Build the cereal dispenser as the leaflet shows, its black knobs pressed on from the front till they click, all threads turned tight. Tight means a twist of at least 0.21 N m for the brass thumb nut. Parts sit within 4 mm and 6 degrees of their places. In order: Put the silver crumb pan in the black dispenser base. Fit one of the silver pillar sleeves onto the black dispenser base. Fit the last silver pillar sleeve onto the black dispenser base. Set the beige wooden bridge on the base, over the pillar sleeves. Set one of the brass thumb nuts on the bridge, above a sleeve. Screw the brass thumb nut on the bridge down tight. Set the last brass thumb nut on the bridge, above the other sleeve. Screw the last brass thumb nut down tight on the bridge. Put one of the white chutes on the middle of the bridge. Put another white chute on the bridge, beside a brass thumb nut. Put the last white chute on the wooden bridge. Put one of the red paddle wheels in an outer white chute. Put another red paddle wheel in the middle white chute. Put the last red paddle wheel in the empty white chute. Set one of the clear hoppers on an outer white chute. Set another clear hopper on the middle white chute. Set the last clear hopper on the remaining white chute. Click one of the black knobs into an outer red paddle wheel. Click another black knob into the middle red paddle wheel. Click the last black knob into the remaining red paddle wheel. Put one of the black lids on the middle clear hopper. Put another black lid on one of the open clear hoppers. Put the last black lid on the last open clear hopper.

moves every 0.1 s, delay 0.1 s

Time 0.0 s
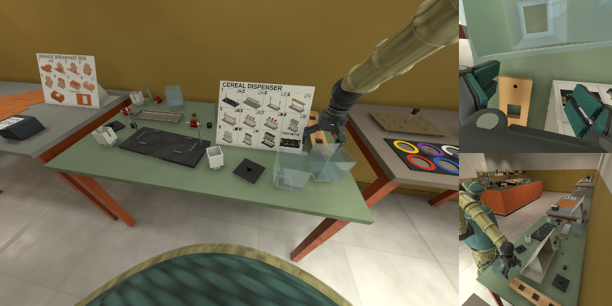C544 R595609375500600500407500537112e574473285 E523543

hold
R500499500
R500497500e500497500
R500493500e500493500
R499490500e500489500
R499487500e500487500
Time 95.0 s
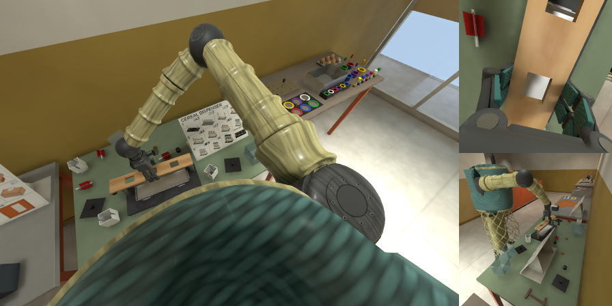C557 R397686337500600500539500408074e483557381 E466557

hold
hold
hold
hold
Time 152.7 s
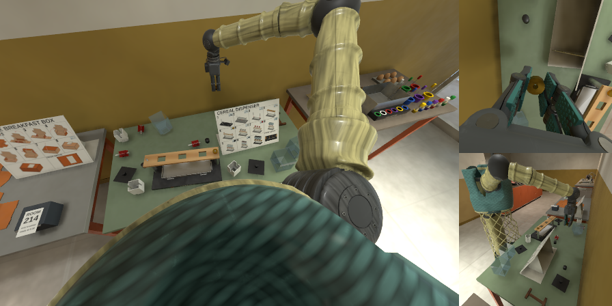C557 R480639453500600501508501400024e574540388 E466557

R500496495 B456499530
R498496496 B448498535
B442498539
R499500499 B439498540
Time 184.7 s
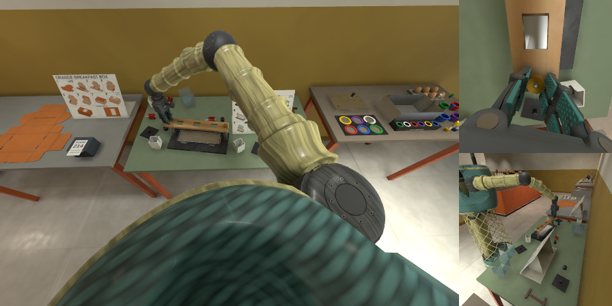C557 R398683430498600501450500413027e492563386 E466557

R502500499499553500500e490490495
R502500499499554500500
R502500499499554500500e489490494
R502500499499554500504
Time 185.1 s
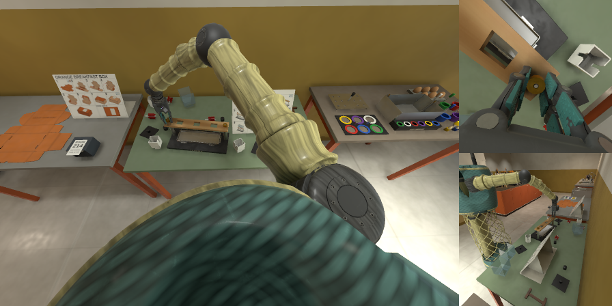C557 R398683430498600501403498477027e488558383 E466557

R502500499499554500500e489491494
R501500499499554499500
R501500499499554500500e486490491
R501500500500554500500
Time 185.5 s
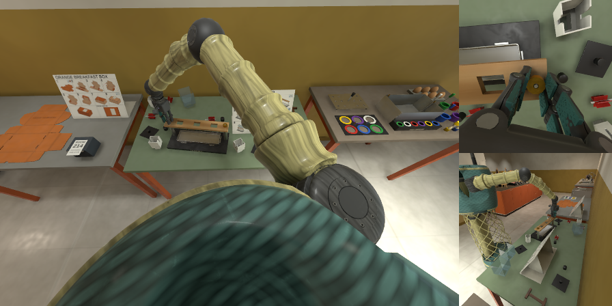C557 R398683430498600500417498555027e483554380 E466557

R501499500500554499500e486491490
R501499500500543499500
R501499501500521500500
R501499501500506500500
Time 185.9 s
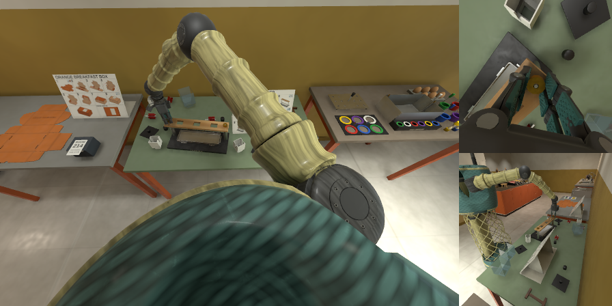C557 R399683430499600501471499596027e477550376 E466557

hold
hold
R500500500
hold
hold
hold
R500500500
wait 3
R500500500500499500511
R501499501500494500500
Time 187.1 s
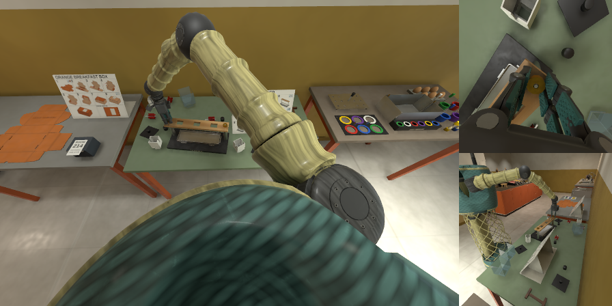C557 R398683430499600500473499596027e476550376 E466557

R501499501500476500500
R500500500500458500500
R500500499501450500500e514510511
R500500500501449500500
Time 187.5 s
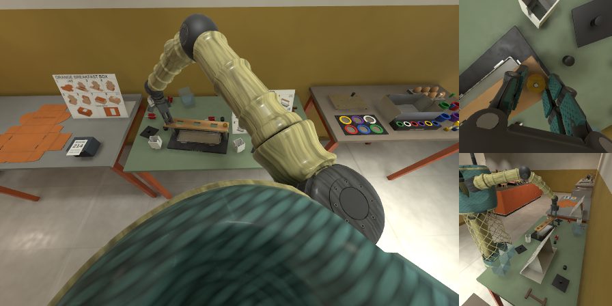C557 R399683430499600500442499581038e479551378 E466557

R500500499500449500500
R500500499500448500500e512510508
R499499499501449500500
R499500500501449500500e511511507
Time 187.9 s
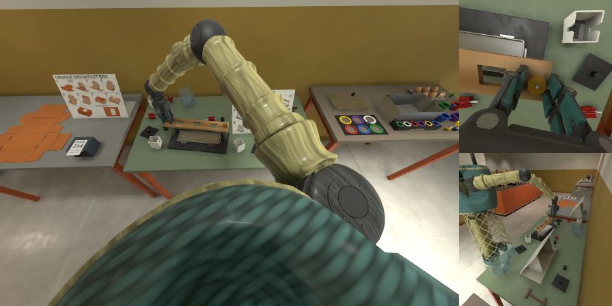C557 R399683430499600500401499516038e485555381 E466557

R500500499500448500500
R500501499500452500482e512510506
R500499500501470500500
R500500499500488500500
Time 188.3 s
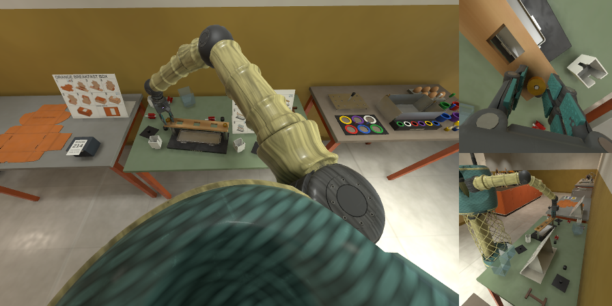C557 R399683430498600500418499443037e490560384 E466557

hold
hold
hold
hold
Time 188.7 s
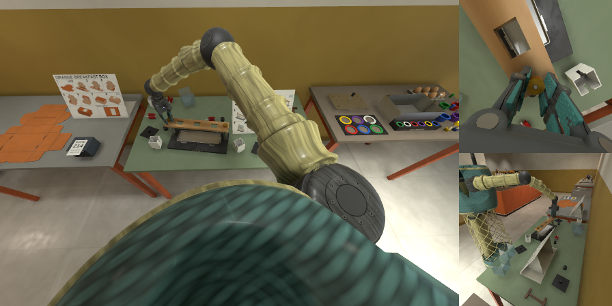C557 R399683430498600500425499434025e490561385 E466557

R501500500500522500500
R501500500500543500500e492493496
R501500500500550500500
R500500500500500500500
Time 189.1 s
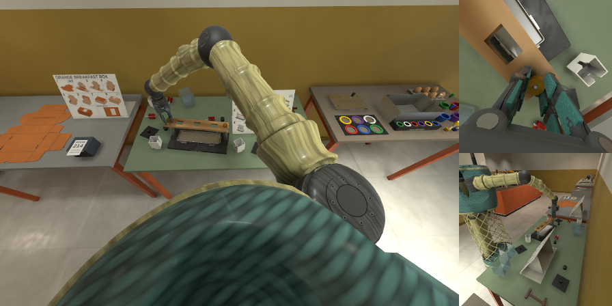C557 R398683430498600501408499460025e489559384 E466557

hold
hold
hold
hold
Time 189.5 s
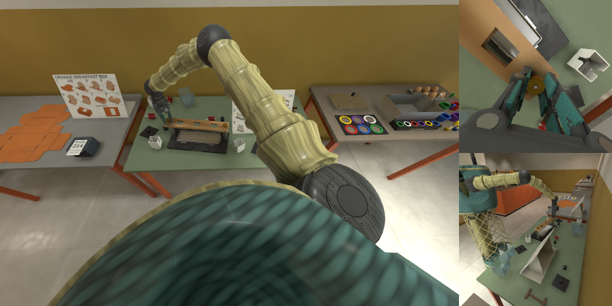C557 R398683430498600500408499460025e488558383 E466557

R500500500500501500500
R500500500500505500500
R500500500500509500500
R500500500500511500500
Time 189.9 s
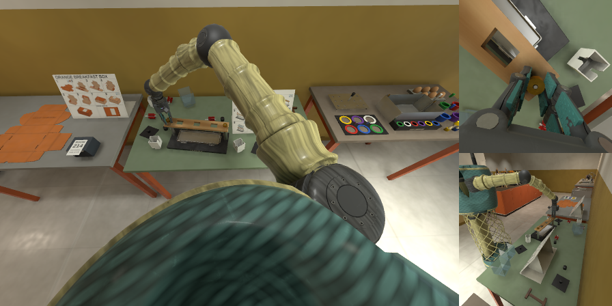C557 R398683430498600500408498462025e488558383 E466557

R500500500500511500500e500500500
R500500500500511500500
R500500500500511500500
R500500500500511500500
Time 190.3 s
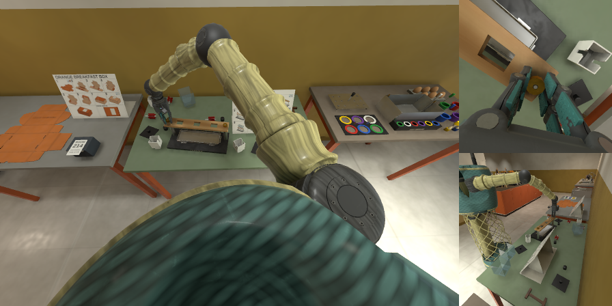C557 R398683430498600501403498476025e487558383 E466557

R500499500500511500500
R500499500500508500500
hold
hold
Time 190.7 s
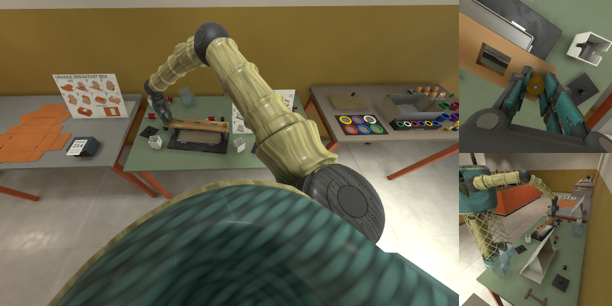C557 R398683430498600501401498489025e486557382 E466557

R500499500500501500519
hold
hold
R500500499500501500500
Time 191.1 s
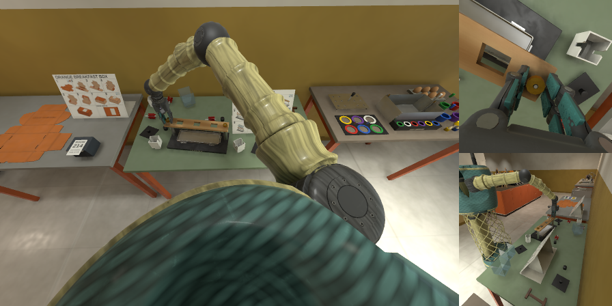C557 R398683430498600501401498489043e486557382 E466557

hold
hold
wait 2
R499488498500500500538
R495477495
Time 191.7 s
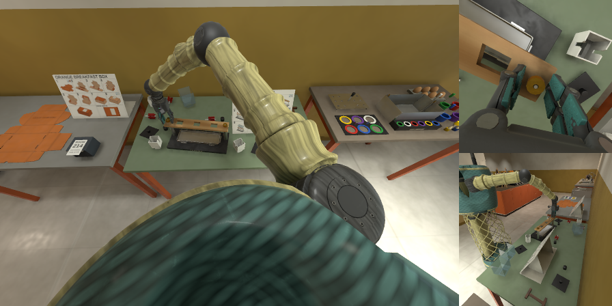C557 R398683430498600501401498490044e486557382 E466557

R482478486500501500500e491488494
R469488476500502499500e480497489
R462499471500502499500e471504486
R460507470499503499500e468510483
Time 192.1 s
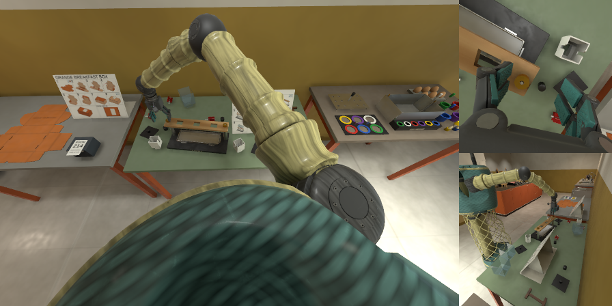C557 R391675424498600501400498492083e482552380 E466557

R463516472499503499500e468519483
R468524475500502499500e471525484
R479530483500502500500
R488531491
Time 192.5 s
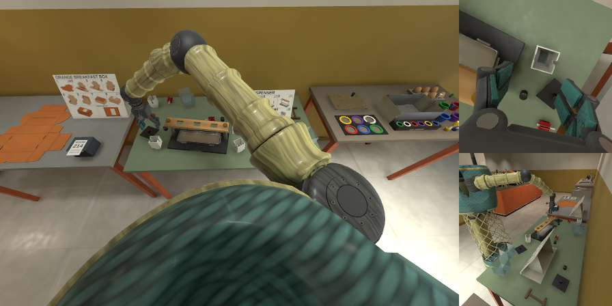C557 R375682412500600500400500495082e468560372 E466557

R496518497
R500506498500500500500
hold
hold
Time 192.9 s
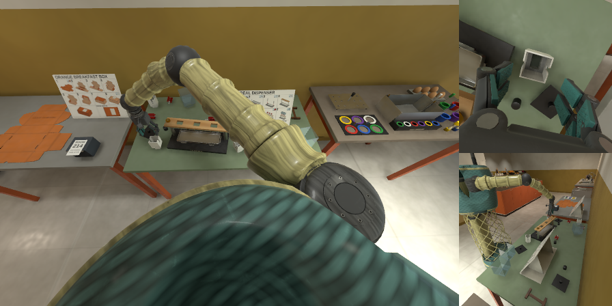C557 R372690410500600499400500497083e464567370 E466557

R501514495500499500500
R503528490500498501500
R503533490
R502529494
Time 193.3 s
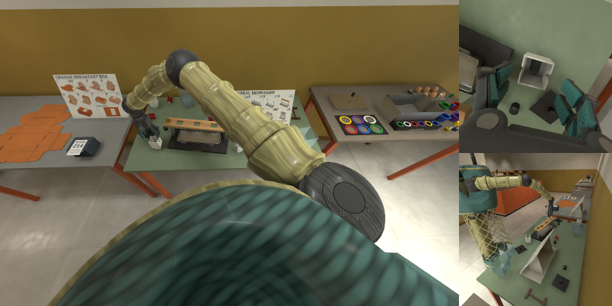C557 R372696407500600499400500495083e464570370 E466557

R501523497
R501517499e500516500
R500508500
R500503500
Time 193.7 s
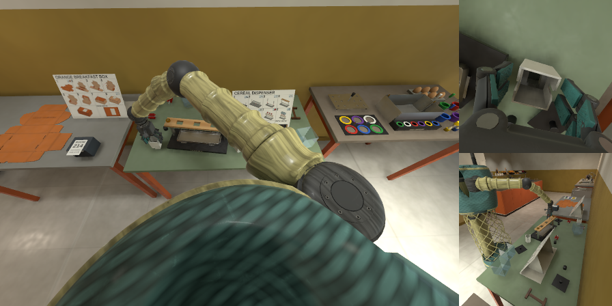C557 R373707406500600499400500495083e463578369 E466557

hold
hold
R500499500500500500469
hold
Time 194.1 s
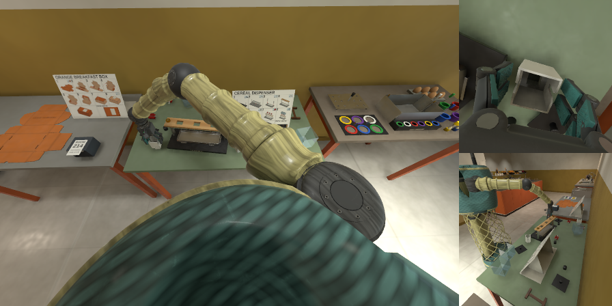C557 R373708406500600499400500495082e463579369 E466557

hold
hold
hold
hold
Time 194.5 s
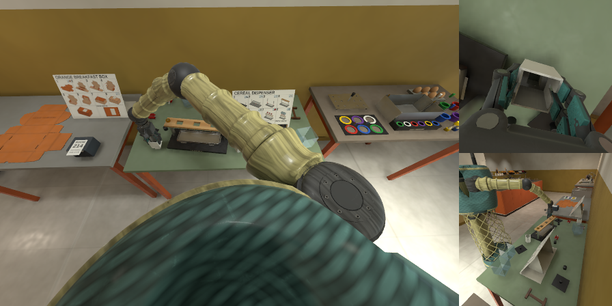C557 R373708406500600499400500495057e463578369 E466557

R501487500500499500494
R502472500500497500500
R506456501500489500500
R511448502500480499500e519458511
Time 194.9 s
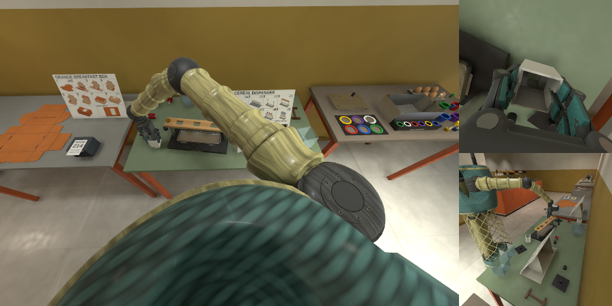C557 R374702406499600500400499493057e464573370 E466557

R518444505500472499500e528457515
R527448507499467500500e537459518
R535454509499464500500e542463519
R541462510499464499500e548470519
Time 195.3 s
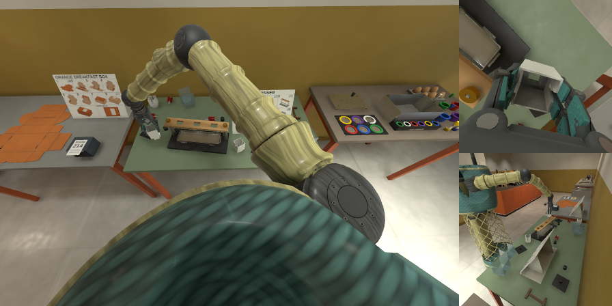C557 R381679408500600500411500455057e476553376 E466557

R546470511499464499500
R550476513499463499500
R555482514500465499500e556486517
R559485515500467500500
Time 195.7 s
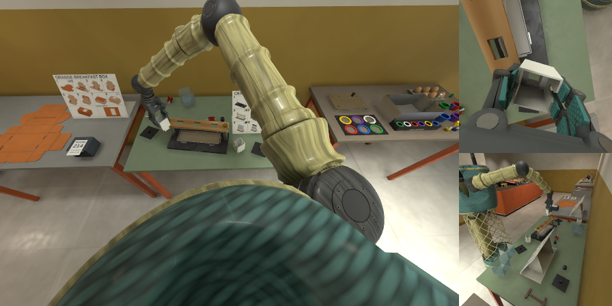C557 R400665413500600500448500415057e497542384 E466557

R561489515499473500500
R560492516499481499500e555493509
R555499514500490499500e549497507
R550504513e542498504
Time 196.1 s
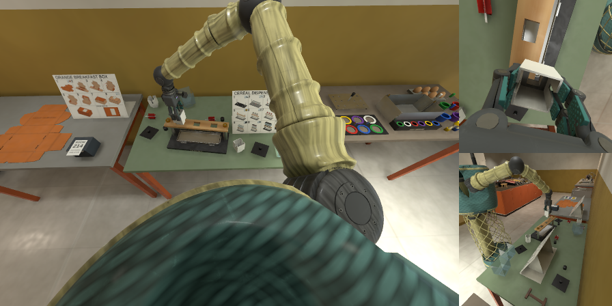C557 R426660420500600501486501401057e523537389 E466557

R538510509e529502503
R525514506
R513515504
R505513502
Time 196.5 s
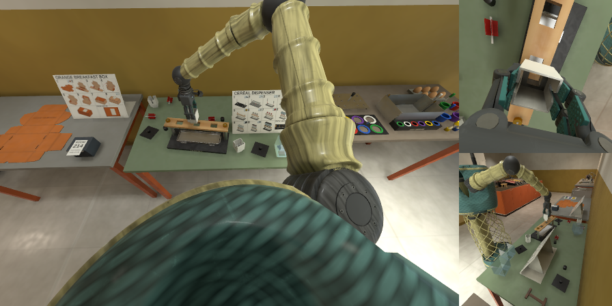C557 R443664424500600501489501401057e537538391 E466557

R502507500
hold
R500499499
hold
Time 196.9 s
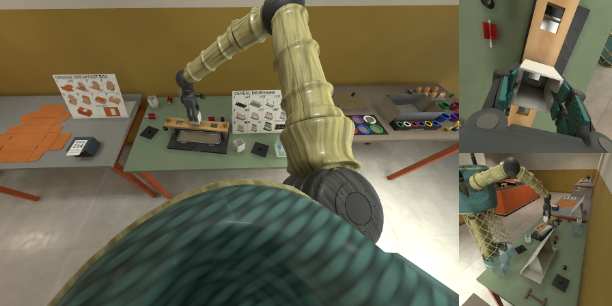C557 R446668425500600501489501401057e537539392 E466557

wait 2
R499499499
hold
R499500499
hold
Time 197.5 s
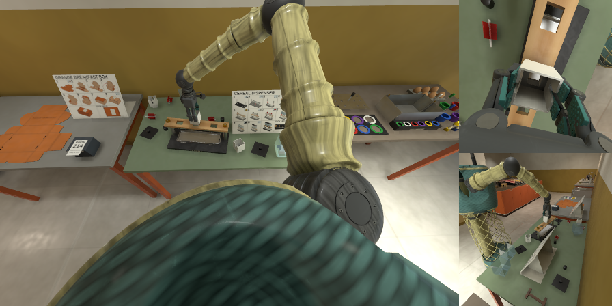C557 R445668425500600501489501401057e537539391 E466557

hold
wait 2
R499501500
R499502500
R499504500
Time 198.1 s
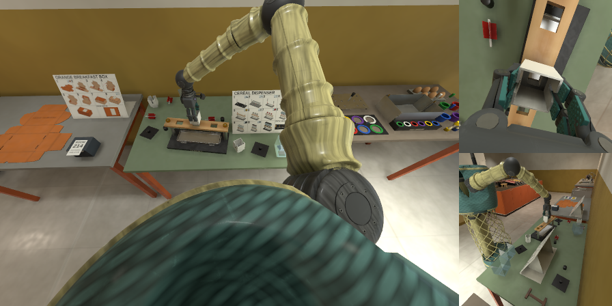C557 R445668425500600501489501401057e537539392 E466557

R500504500
R500504499
R500503499
R500502499
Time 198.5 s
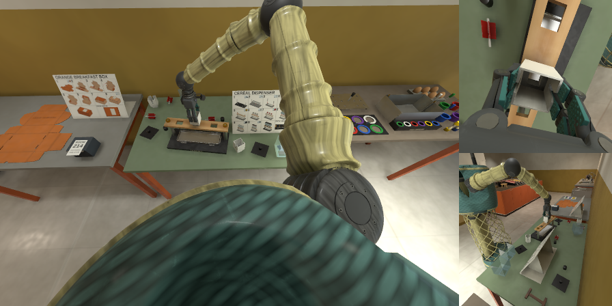C557 R445670425500600501489501401057e536540392 E466557

R499503500
R500504500
R500505499
R500505499
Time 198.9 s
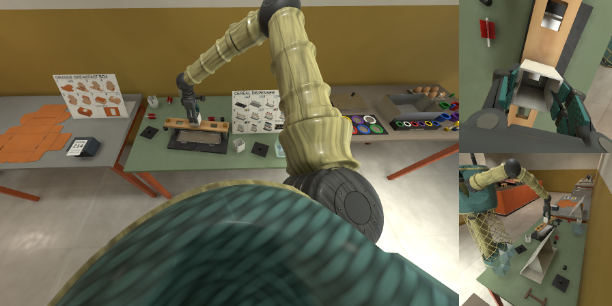C557 R445672425500600501489501401057e535541392 E466557

R500505499
R499505500e500505501
R499505500e500505501
R500505500e499504501
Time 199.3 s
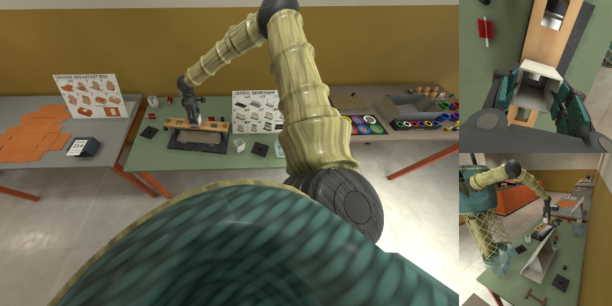C557 R445674425500600501489501401057e535543392 E466557

Re499503501
hold
R500500499
hold
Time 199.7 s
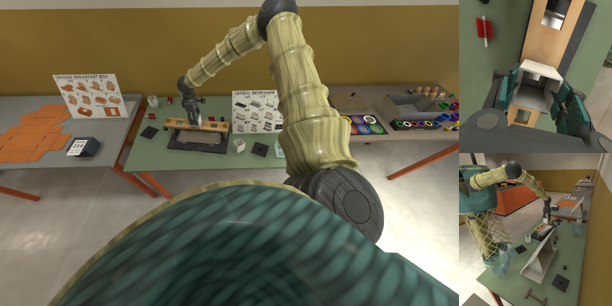C557 R445675425500600501489501401057e535544393 E466557

hold
R499501500500500500519
hold
hold
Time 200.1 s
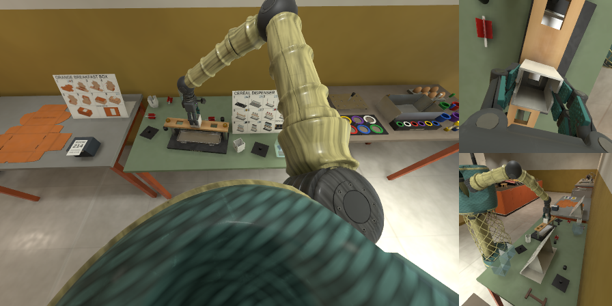C557 R445676425500600501489501401071e534544393 E466557

hold
R500499499
hold
hold
R500488500
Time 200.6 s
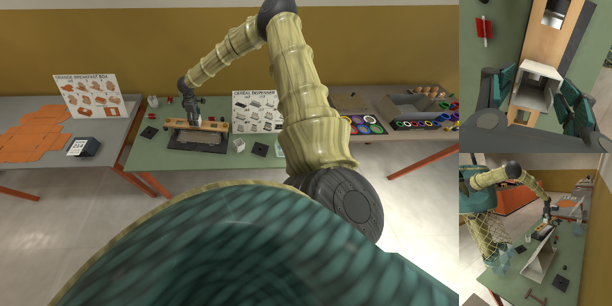C557 R445676425500600501489501401077e534544393 E466557

R502475499500501500500
R512469495500505500500
R526473490500510500500e529478494
R540487486500518500500e538482494
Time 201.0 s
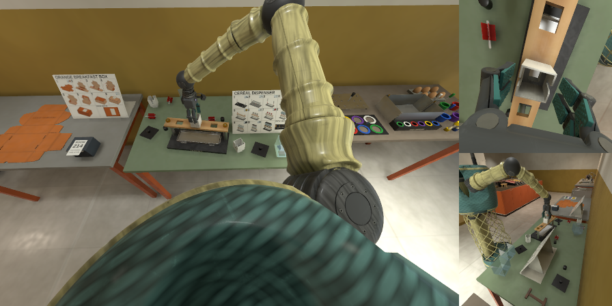C557 R447667424500600501485501401077e538538391 E466557

R551503483500525500506e539486494
R554514482499529499500e536490494
R552518482499531499500e532495495
R551521482500531500500
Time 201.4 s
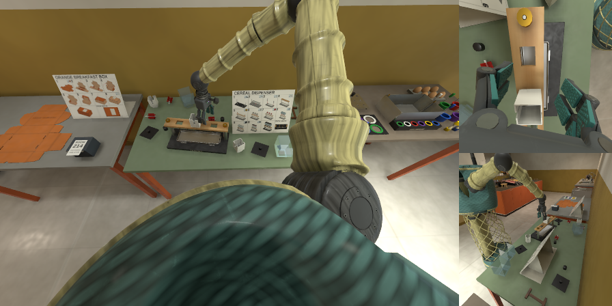C557 R467666417500600501453501412083e555531388 E466557

R551522482500529500500
R551523482500525499500e528500495
R550523483500521499500e530504495
R549525483499512500500
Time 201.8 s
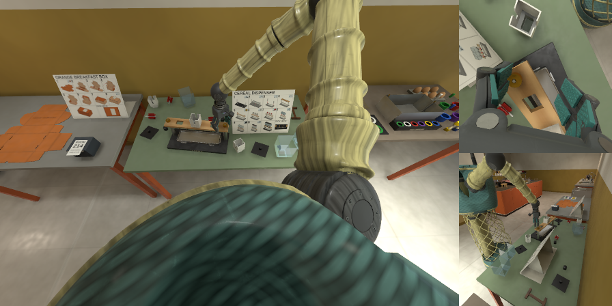C557 R490676410500600501420501440083e568530386 E466557

R545525484499504500500
R536523487e521509497
R526520490e513510499
R514512495e505506500
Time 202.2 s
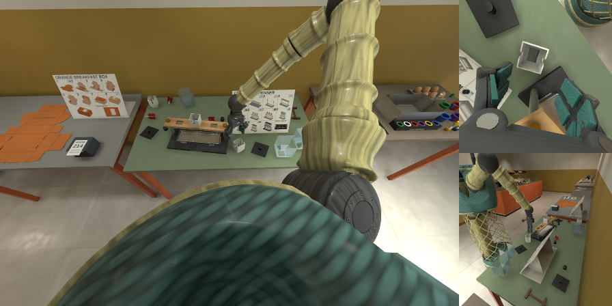C557 R509687403499600500413500450083e580533384 E466557

Re499502501
hold
hold
R502513496500500499500e495508504
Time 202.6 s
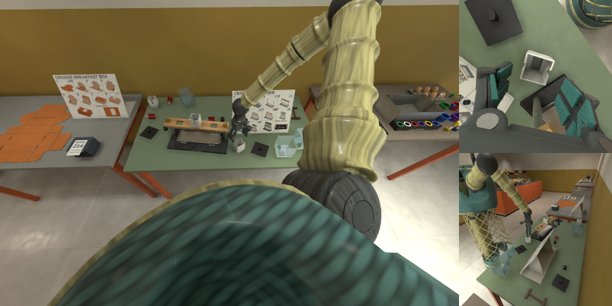C557 R513691402500600500414500450083e581535384 E466557

R504527493e490516508
R504532493e488518509
R502529496e487518509
R501523497e490516507
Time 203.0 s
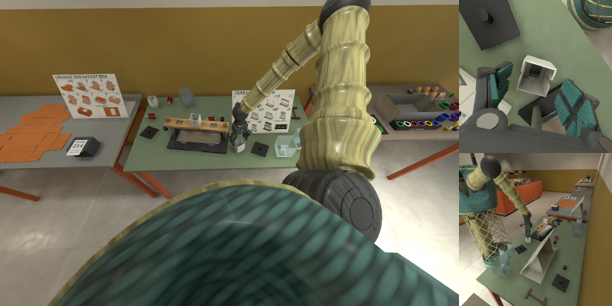C557 R514700399501600500414501450083e577540387 E466557

R500516499
R500508500
hold
hold
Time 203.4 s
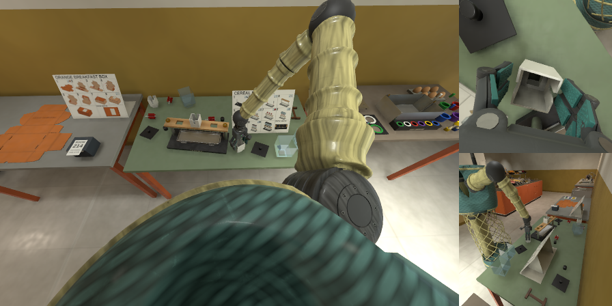C557 R515708399501600500414501450083e574545389 E466557

R500499499500501500469
hold
hold
hold
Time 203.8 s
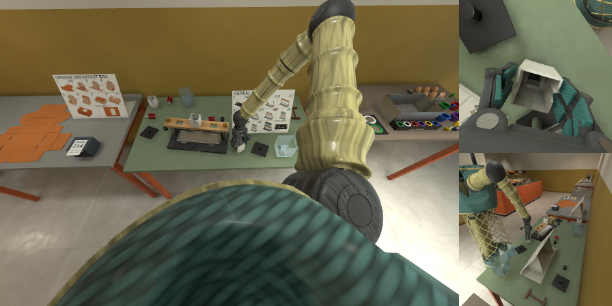C557 R515708399501600500413501450060e574545389 E466557

hold
hold
R499486500500499500494
R499471500500498500500e512482492
R498458500500494500500e519473487
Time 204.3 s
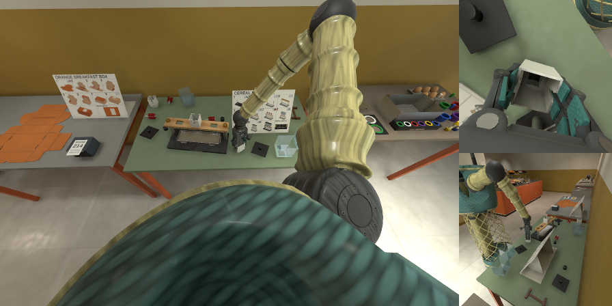C557 R515705399501600500413500450057e575544388 E466557

R497449500500489500500e520469484
R494442502500484500500e522466481
R491439504500481499500e521467480
R486441507499479499500e515472483
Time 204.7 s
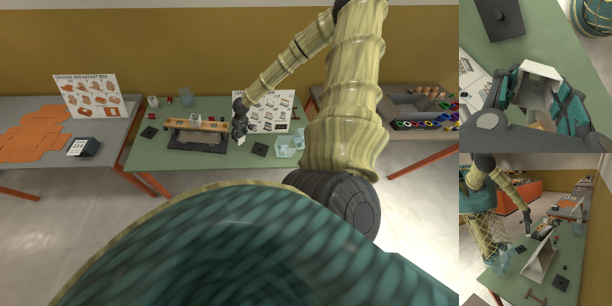C557 R513684400500600501422500437057e584530382 E466557

R479444511499477499500e507477487
R468454517500477499500e493484496
R458464522500477500500
R451481526499477500500
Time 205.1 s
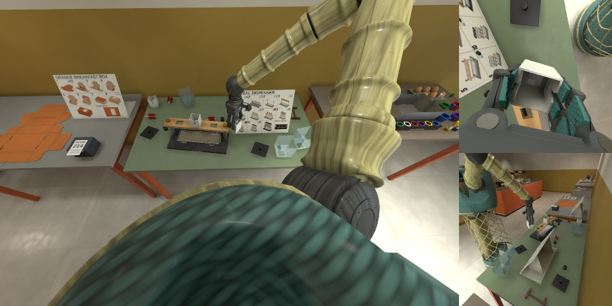C557 R504660405501600501447501415057e587520377 E466557

R448496528500479500500e456507517
R451509526501482500500e455516519
R458516522501485501500
R470519516501489501500
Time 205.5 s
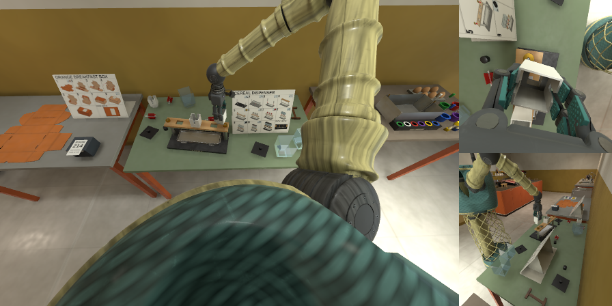C557 R483657416502600500477501403057e569523383 E466557

R482520509501493501500
R491518504
R496514502501499501500
R499508500
